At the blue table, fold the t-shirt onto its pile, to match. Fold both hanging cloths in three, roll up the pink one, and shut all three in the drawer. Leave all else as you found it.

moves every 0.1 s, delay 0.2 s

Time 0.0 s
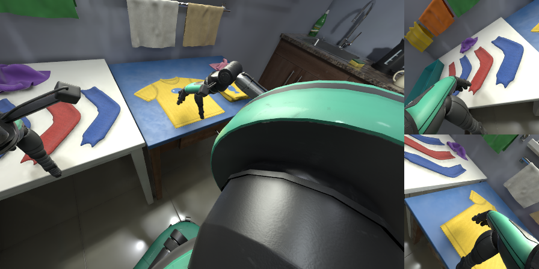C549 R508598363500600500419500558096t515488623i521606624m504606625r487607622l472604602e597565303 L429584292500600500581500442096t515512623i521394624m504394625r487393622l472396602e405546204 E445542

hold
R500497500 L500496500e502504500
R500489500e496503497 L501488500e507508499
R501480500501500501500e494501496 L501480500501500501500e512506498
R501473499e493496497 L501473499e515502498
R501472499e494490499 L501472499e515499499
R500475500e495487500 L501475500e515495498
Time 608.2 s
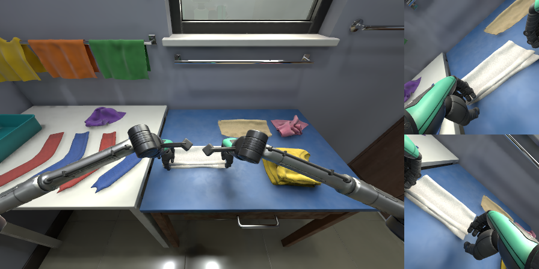C543 R524614333498600500491500600021t515529624i521565625m504564625r488565622l473567609e603574268 L471615332501599490497490401021t515471624i521435625m504435625r487435621l472433609e397572267 E500533

R515496511500500503500 L512500513489498499500
R514496510500500503500 L511501512490499499500
R512497509 L510501510492499499500
R511497508500500502500 L509501509493499499500
R509497507 L507501508494499499500
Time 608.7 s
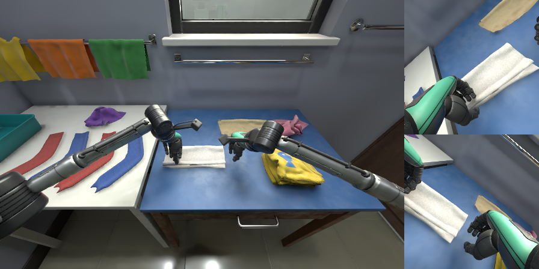C543 R533612340492600500491500600021t515529624i521565625m504564625r488565622l473567609e608570265 L478616339504594467499467406021t515471624i521435625m504435625r487435621l472433609e409572277 E500533

R507498505500500501500 L505501507495499500500
R505499504500500501500 L504501505496500500500
R504499502 L503502504
R502499501 L501504503499500500500
L501508502
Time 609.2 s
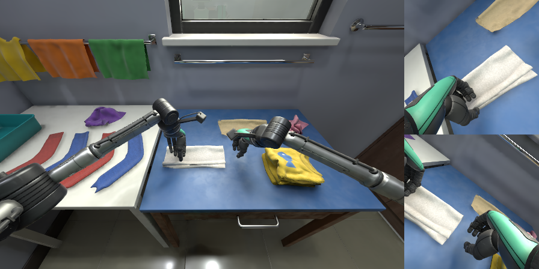C543 R536611343490599499491500600021t515529624i521565625m504564625r488565622l473567609e610569264 L481616342505591458500458409021t515471624i521435625m504435625r487435621l472433609e416572282 E500533

L500510501
R500500500 L500511501
L500508500e498500499
L500505497
L499500494
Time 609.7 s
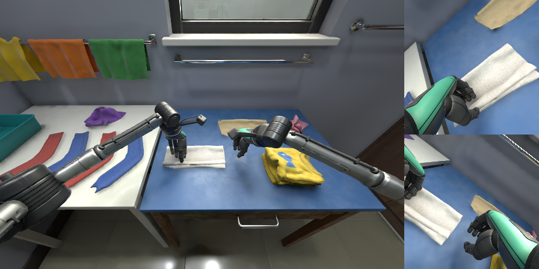C543 R537611343490599499491500600021t515529624i521565625m504564625r488565622l473567609e610569263 L481620343505590458500458409021t515471624i521435625m504435625r487435621l472433609e417573282 E500533

L500499491
L500499489
L500500488
L500499488
L500498489
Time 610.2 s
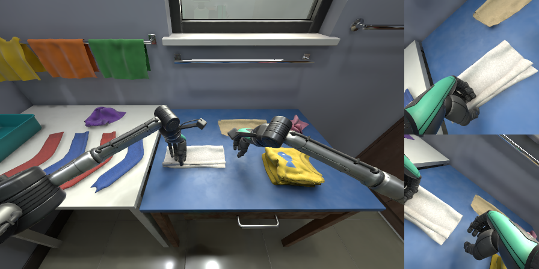C543 R537611343490599499491500600021t515529624i521565625m504564625r488565622l473567609e610569263 L481621339505591458500458409021t515471624i521435625m504435625r487435621l472433609e415573281 E500533

L500497489
L500498489
L500498488
L500499487
L500499488
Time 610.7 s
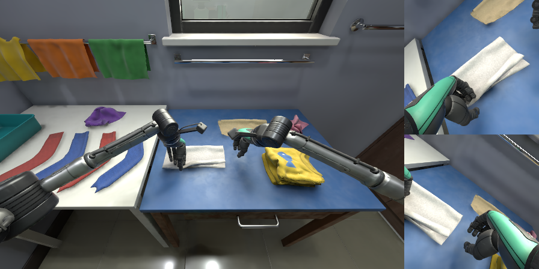C543 R537611343490599499491500600021t515529624i521565625m504564625r488565622l473567609e610569263 L481620333505591458500458409021t515471624i521435625m504435625r487435621l472433609e412574278 E500533

L500499489
L500498492
L500495495
L500491498
L500487499
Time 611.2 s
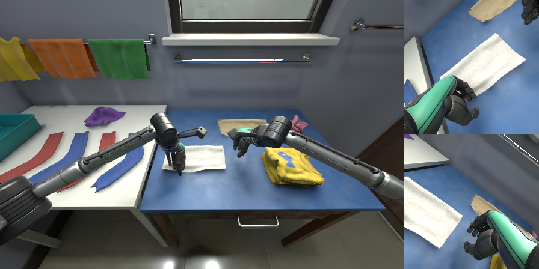C543 R537611343490599499491500600021t515529624i521565625m504564625r488565622l473567609e610569263 L481620328505591458500458409021t515471624i521435625m504435625r487435621l472433609e410575276 E500533

L500488500
hold
hold
hold
hold
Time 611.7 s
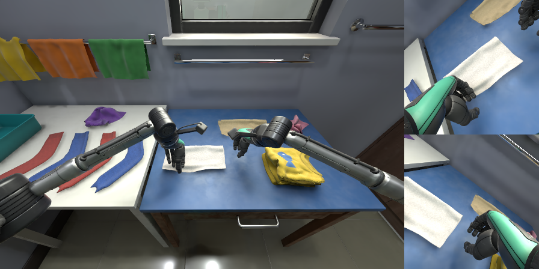C543 R537611343490599499491500600021t515529624i521565625m504564625r488565622l473567609e610569263 L481615328505591458500458409021t515471624i521435625m504435625r487435621l472433609e410573277 E500533

L500499499 B505499500
B514498500
B523498500
B528497499
B531496499
B530496500
B525498500
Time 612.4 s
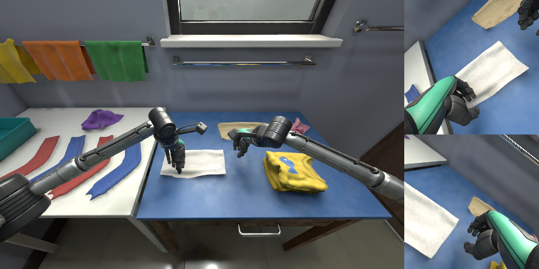C543 R537611343490599499491500600021t515529624i521565625m504564625r488565622l473567609e610569263 L481615327505591458500458409021t515471624i521435625m504435625r487435621l472433609e410573277 E500533

B516498500
hold
hold
hold
R500499499
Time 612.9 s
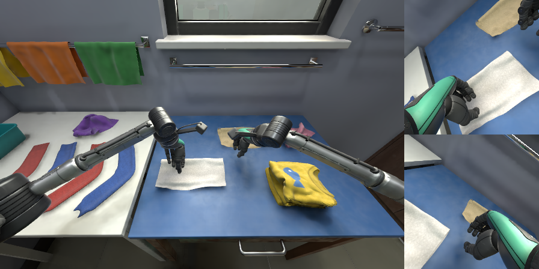C544 R537611342490599499491500600021t515529624i521565625m504564625r488565622l473567609e610569262 L481615327505590457500457410021t515471624i521435625m504435625r487435621l472433609e410573276 E500533

hold
hold
hold
hold
R495501497t500496500i500504500m500505500r500504500l500504500 L496500500503500500500t500504500i500496500m500496500r500495500l500496500
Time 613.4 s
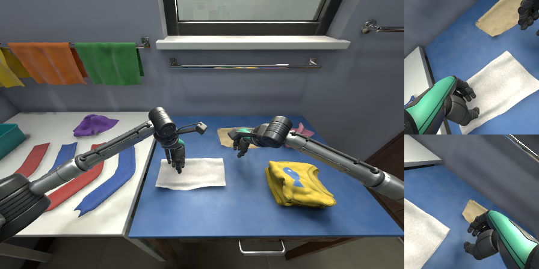C543 R537611343490599499491500600021t515529624i521565625m504564625r488565622l473567609e610569263 L481615327505590458500458409021t515471624i521435625m504435625r487435621l472433609e410573276 E500533

R490503494500501499500t500490500i500510500m500510500r500510500l500510500 L493501501506501500500t500510500i500490500m500490500r500490500l500490500
R485504491t500485500i500514500m500515500r500511500l500515500 L489501501509501500500t500515500i500486500m500486500r501488500l500485500
R483504490500501499500t500486500i500514500m500514500r500512500l500514500 L488501500510501500500t500514500i500486500m500486500r500487500l500486500
R481505489500501499500r500509500 L486501500511501499500r500491500
R480506488500501498500i500504500r500506500 L485501501512502499500i500496500m500496500
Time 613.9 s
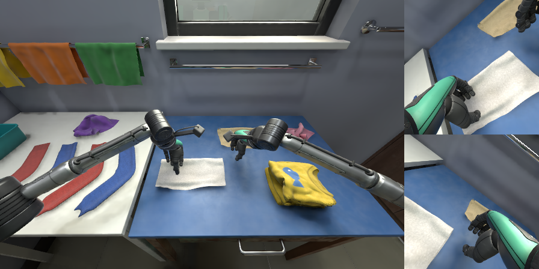C543 R534612341490600500492500600039t515520624i521574625m504574625r488574622l473577609e609570264 L479616328504593464499464407040t515480624i521426626m504425626r487426622l472423609e406573274 E500533

R479506488 L484502501513502499500r500498500
R479506488500501498500 L485502501513501500500
R480506488 L486502501512501500500
R481505489500501499500 L487501501511501499500
R484504491500501499500 L489501501509501499500
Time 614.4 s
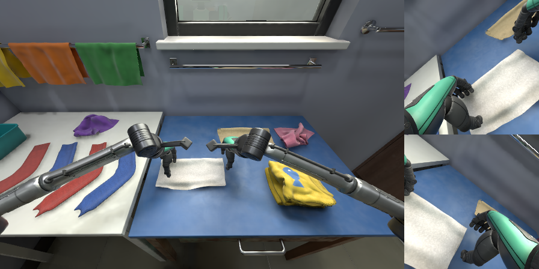C543 R524615335493600500494500600057t515511624i521583625m504583625r488583622l473585609e603575267 L471617329504599485497485401057t515489624i521417626m504417626r487417622l472415609e397572266 E500533

R488504493 L491501500507501499500
R493502496 L495501500505501500500
hold
L500500500
hold
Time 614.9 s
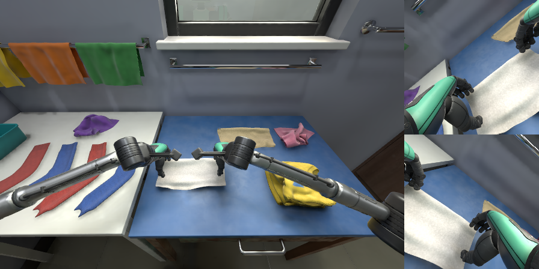C543 R517617331494600500495500600057t515511624i521583625m504583625r488583622l473585609e598578269 L467617330505600499495499400057t515489624i521417626m504417626r487417622l472415609e391571259 E500533

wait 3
R500500500
R500501500
hold
R500500500
hold
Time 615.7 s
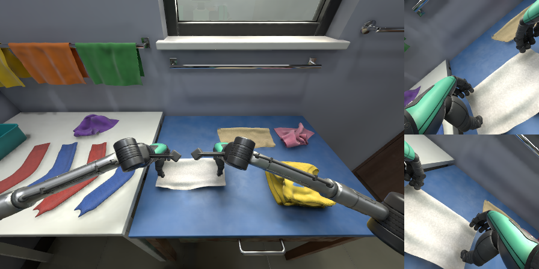C543 R517618331494600500495500600057t515511624i521583625m504583625r488583622l473585609e598578269 L466617331505600500495500400057t515489624i521417626m504417626r487417622l472415609e391571259 E500533

hold
R500506499 L500505499
R500511498 L500511499
R500514498 L500514498
R500511499e501500499 L500512498
R500509499 L500509499
R500506500 L500506500
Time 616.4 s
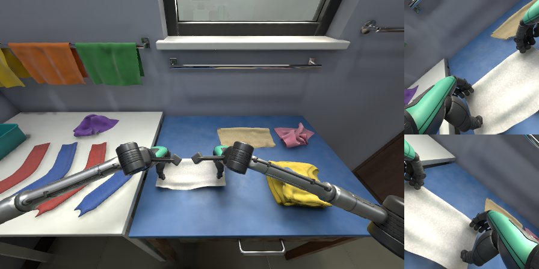C543 R517621331495600500495500600057t515511624i521583625m504583625r488583622l473585609e598580268 L466621330505600500495500400057t515489624i521417626m504417626r487417622l472415609e391572258 E500533

R500506500 L500505500
R500504500 L500505500
R500503500
R500503500 L500502500
hold
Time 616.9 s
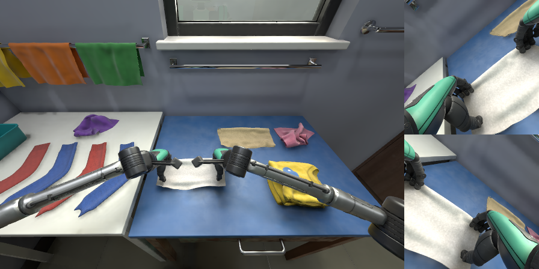C543 R517625331494600500495500600057t515511624i521583625m504583625r488583622l473585609e598580268 L466625330505600500495501400057t515489624i521417626m504417625r487417622l472415609e391573257 E500533

Rm501500501 L500502500
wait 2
R500502499
R499502503m500501501 L499502504
R497502510 L497502511m499500500
R496502517 L496502517m499500500
R496502521 L495502521
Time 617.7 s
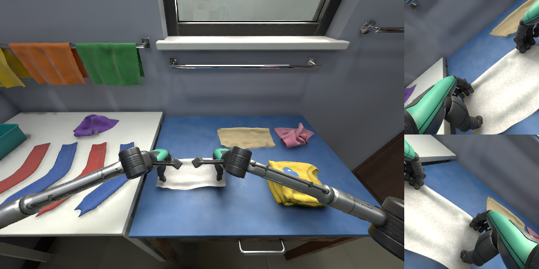C543 R517625331495600501495499600057t515511624i521583625m504582625r488583622l473585609e598580268 L466625331505600501495501400057t515489624i521418626m504417625r487417622l472415609e391573258 E500533

R496502521m500503501 L495502521e505498510
R496502520m500504501 L495502521i500498499m500499500
R496502520 L495502521
R497502521m500505501 L496502521i500497500m500498500
R497502521 L497501521
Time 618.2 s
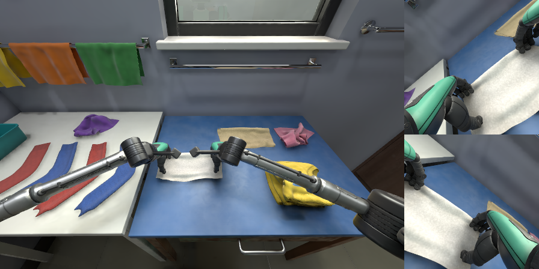C543 R514625340495600500495499600056t515511624i521583625m504581625r488583622l473585609e593580272 L464625340505600500494501400056t515489624i521419625m504418625r487417622l472415609e393573262 E500533

R498502521m500505501 L497501522m500498501
R498502521 L497502522
R498502522 L497502522
R498502522m500504501e489494510 L498502522
R499502522 L498502522m500498501
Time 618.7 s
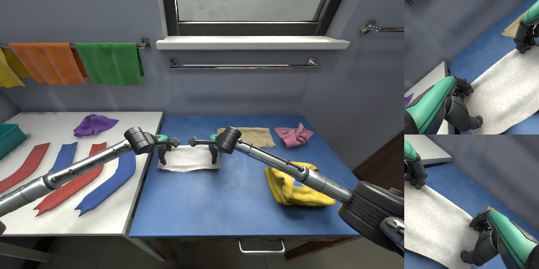C543 R513625350495600500495499600057t515511624i521583625m504583625r488583622l473585609e587579276 L463625350505600500494501400057t515489624i521417625m504417625r487417622l472415609e397573266 E500533

R499503522 L498502522
R499503522 L498502522
R499503522 L498502523i500498501
R499503522 L499502523
R499503523 L499502523
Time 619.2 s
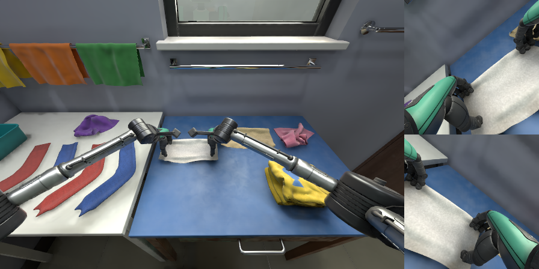C543 R512625360495600500495499600057t515511624i521583625m504583625r488583622l473585609e582577281 L462625360505600500495501400057t515489624i521417625m504417625r487417622l472415609e403574271 E500533

R499503522 L499502523i500499500
R500503523m499504501 L498502524
R500503523 L499502524e515494514
R500503523 L499502524
R500504523 L499502524
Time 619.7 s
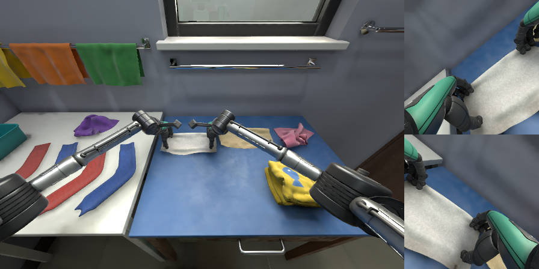C543 R512625372495600501495499600057t515511624i521583625m504583625r488583622l473585609e574575285 L462625372505600500495501400057t515489624i521417626m504417626r487417622l472415609e410573277 E500533

R500504519 L499502519i500499499
Lm500499500
R501503503 L500502503
Rm501504502
hold
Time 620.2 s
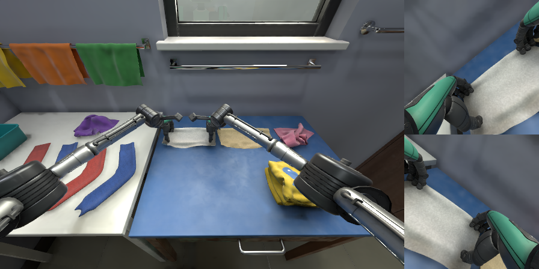C543 R511625382495600501495499600057t515511624i521583625m503583625r488583622l473585609e567572289 L461625382505600500495501400057t515489624i521417625m504417625r487417622l472415609e416571283 E500533

hold
R500498500m500504501 L500496501
R500491500 L500489500
R501486500 L500484500i500500501
R501482499m500499499 L500483498i500501501m500501500
R504482497m500497499 L500482497i500501500
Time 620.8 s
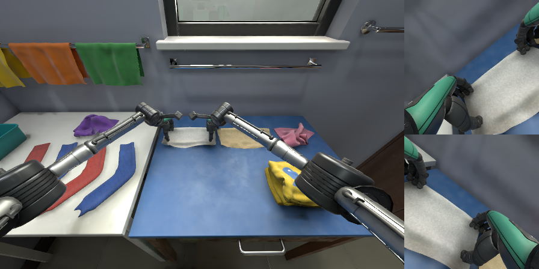C543 R511622381495600500495499600059t515511624i521583625m504586627r488583622l473585609e567571288 L461622381505600500495500400058t515489624i521416625m504416626r487417622l472415609e416570282 E500533

R507482496m500497499e513494501 L501482497
R513482496501499500500 L504482497501501500500
R519482496502499500500 L506482496502501500500
R526481495503498500500 L507481494503501500500
R531481494504498500500 L508481493504501500500
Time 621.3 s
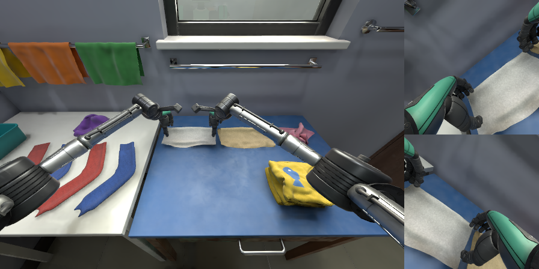C543 R515613380495600502494498600057t515511624i521583625m504583625r488583622l473585609e573569288 L462613380505600501494501400057t515489624i521417625m504417626r487417622l472415609e414568282 E500533

R535480493504498500500 L510481492504502500500
R535482493504499500500 L510482493504502499500e493495498
R524488496 L507488496
R509496498501499501500 L503495498501501500500
hold
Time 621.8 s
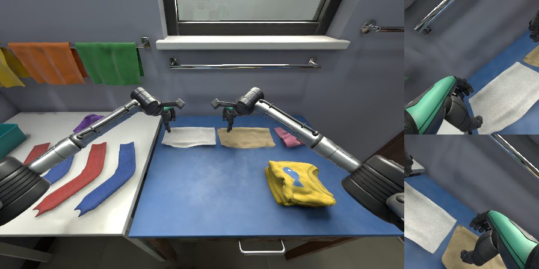C543 R531604377495599509492491599057t515511624i521583625m504583625r488583622l473585609e588568283 L467604377506600508492508401057t515489624i521417625m504417626r487417622l472415609e410567281 E500533

hold
R500499500
L500500500 B500498500
B500492500
B500484500
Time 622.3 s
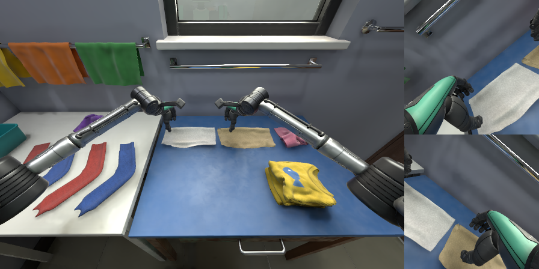C543 R532604377494599509491491599057t515511624i521583625m504583625r488583622l473585609e591568282 L467603377506600508491509401057t515489624i521417625m504417626r487417622l472415609e410566281 E500533

B500475500
B500466500
B500458501
B499451501
B499445501
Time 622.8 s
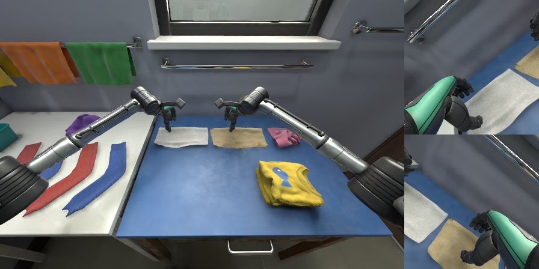C543 R532604377494599509491491599057t515511624i521583625m504583625r488583622l473585609e591568282 L467604377506599508491509401057t515489624i521417625m504417626r487417622l472415609e411566281 E500533

B499439501
B500435501
B499432500
B499430500
B499430501
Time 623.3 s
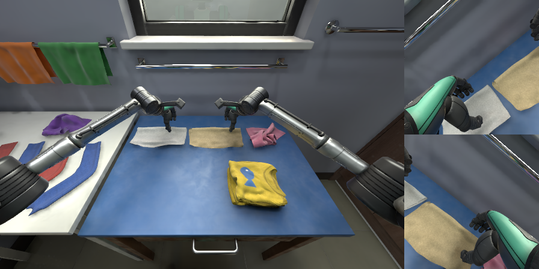C543 R532604377494599509491491599057t515511624i521583625m504583625r488583622l473585609e587568282 L467604377506599508491509401057t515489624i521417625m504417626r487417622l472415609e407566281 E500533

B500430501
B499432501
B499435501
B499440501
B500444500
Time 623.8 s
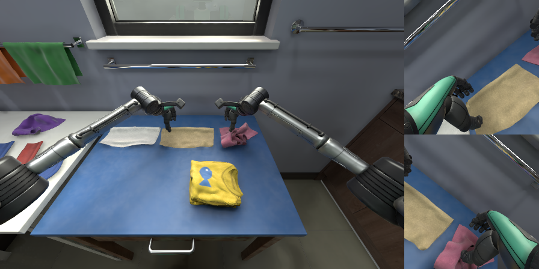C543 R532604377494599509491491599057t515511624i521583625m504583625r488583622l473585609e587568282 L467604377506600508491509401057t515489624i521417625m504417626r487417622l472415609e406566281 E500533

B500451500
B500458500
B499466501
B499474501
B500483500
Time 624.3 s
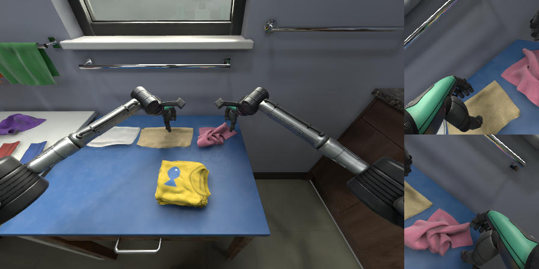C543 R532604377493599509491491599057t515511624i521583625m504583625r488583622l473585609e588568282 L467604377505600508491509401057t515489624i521417625m504417626r487417622l472415609e408566281 E500533

hold
hold
hold
hold
hold
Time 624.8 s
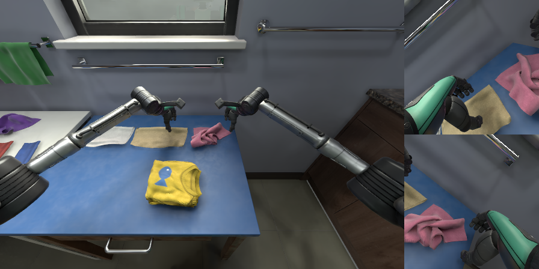C543 R532604377493599509491491599057t515511624i521583625m504583625r488583622l473585609e590568282 L467604377505600508491509401057t515489624i521417625m504417626r487417622l472415609e410566281 E500533

hold
hold
hold
hold
hold
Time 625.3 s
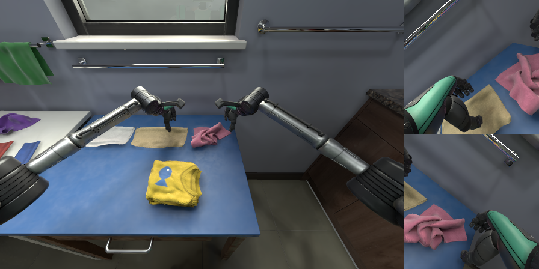C543 R532604377494599509491491599057t515511624i521583625m504583625r488583622l473585609e590568282 L467604377506600508491509401057t515489624i521417625m504417626r487417622l472415609e410566281 E500533

hold
R500503500e497508499 L500503500e503508499
R500511500e492527498 L500511500e508527498
R500522499499500500500e488545497 L501521500499500500500e512546498
R501527500e486554498 L500526500e513554499
R501522501e486551499 L500521501e513552500
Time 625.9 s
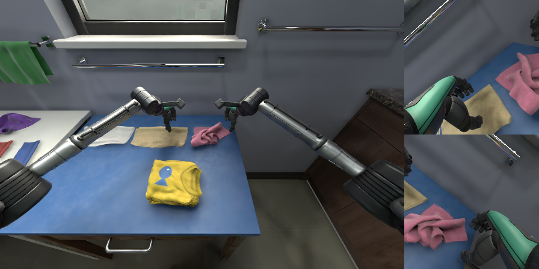C544 R532604377494599509491491599057t515511624i521583625m504583625r488583622l473585609e589571281 L467604377506599508491509401057t515489624i521417625m504417626r487417622l472415609e411569281 E500533

R500512500e486541499 L500511500e513542499
R500500499e486525498 L500501499501500500500e513526498
L500496499e508510498
hold
hold
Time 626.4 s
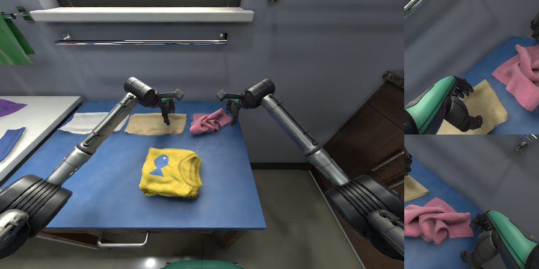C547 R532601370493599508491491599057t515511624i521583625m504583625r488583622l473585609e582581274 L467601370506600507491508401057t515489624i521417625m504417626r487417622l472415609e418579273 E500533

hold
R500501501500501500500i500499500l500499500 Lt500499500i500501500m500501500r500501500l500502500
R500500501500504500500t500505500i500495500m500495500r500495500l500494500 L499499500t500495500i500505500m500505500r500505500l500506500
R499499502500507499500 L498498500m500505500l500506500
R499500503499510499500t500505500i500495500m500495500r500495500l500495500 L497498501500500499500t500495500i500505500m500505500r500505500l500506500
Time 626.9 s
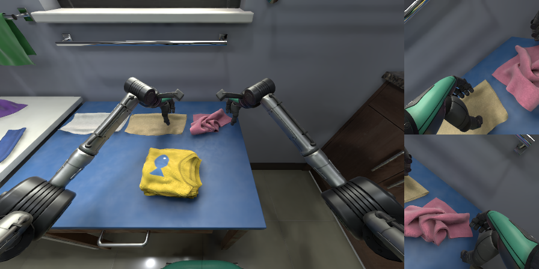C547 R532601371494599508491491599057t515511624i521583625m504583625r488583622l473585609e581581274 L467601371506600508491508401057t515489624i521417625m504417626r487417622l472415609e419580274 E500533

R499501504499512499500t500504500i500495500m500495500r500495500l500496500 L497498502t500496500i500505500m500505500r500505500
R498502505499514499500t500504500 L496498503499500498500t500496500
R498501505498515499500t500504500i500498500m500499500 L496498502t500496500i500502500
R498500505498517499500t501514497i500493499m500496499 L496498502499501498500t501487498i500506499m500504499
R498500505498517499500t500502500i500499500m500499500 L496497502t500498500i500501500m500501500
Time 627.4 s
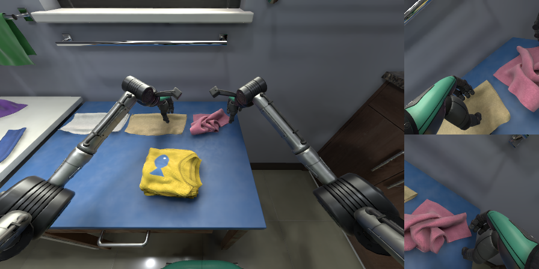C547 R532601373496600508509492599042t515518624i521575625m504575625r488575622l473577609e577581276 L466600372507599507491508401042t515482624i521425625m504425626r487425622l472423609e418579274 E500533

R498501506498517499500t500497500i500501500 L495497503499500498500t500503500m500499500
R498501506498517499500 L495497503
R498501506498518499500 L495497503499500498500m500499500
R498501506498517499500 L496497502i500499500
R498501505498516500500 L496498502499500499500
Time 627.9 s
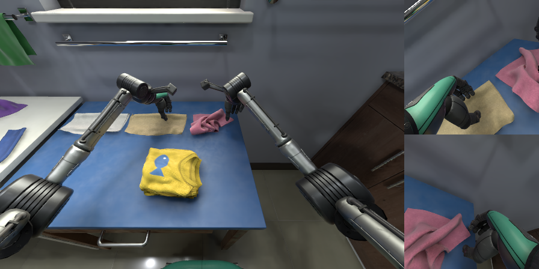C547 R531601376499600505538496592038t515521624i521573625m504574625r488575622l473577609e567578281 L464599373510599506491507401038t515480624i521427625m504426625r487425622l472423609e418578275 E500533

R499501505498516500500 L496498502499500499500
R499500505499515500500 L496498502
R499500505499513499500 L496498502500500498500
R499501504499511500500 L497498502
R499500503499509500500 L498499501
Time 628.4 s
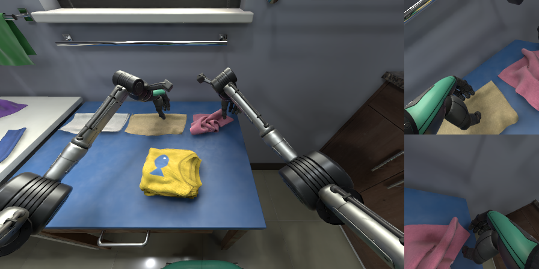C547 R530602378500600502563499578039t515520624i521574625m504574625r488575622l473577609e557573285 L462598374512599504491505401040t515481624i521426625m504426625r487425622l472423609e418577275 E500533

R499500501499506500500 L499499500500501500500
hold
L500499500
R500500500
hold
